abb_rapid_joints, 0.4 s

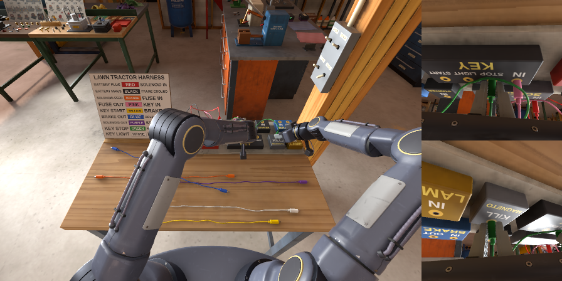R joints 35 44 22 84 1 22 -60, 634 -316 60, 56 32 -76, -49 87 0, 11. L joints -37 68 -3 70 -67 32 77, 633 -140 62, 64 -9 -76, 14 99 0, 11. Torso joints 540. Base. Head 0 49. Camera 52 -2 691, 66 0 -75, 0 -100 0
T_ROB_R: MoveAbsJ [35.0,43.9,21.5,84.3,0.6,22.5,-59.6], vmax, fine, tool0;
T_ROB_R: g_MoveTo 11.3;
T_ROB_L: MoveAbsJ [-36.8,68.3,-2.7,69.6,-66.8,31.8,77.1], vmax, fine, tool0;
T_ROB_L: g_MoveTo 11.3;
Set_torso [539.6];
Set_base [0.0,0.0,0.0];
Set_head [0.0,48.7];

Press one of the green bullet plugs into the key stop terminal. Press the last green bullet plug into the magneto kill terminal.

T_ROB_R: MoveAbsJ [35.3,43.9,21.7,84.3,0.7,22.7,-59.7], vmax, fine, tool0;
T_ROB_R: g_MoveTo 22.3;
T_ROB_L: MoveAbsJ [-37.0,68.1,-3.0,69.9,-67.0,31.8,77.5], vmax, fine, tool0;
T_ROB_L: g_MoveTo 22.3;
Set_base [-0.2,0.0,0.0];
Set_head [-0.1,48.8];
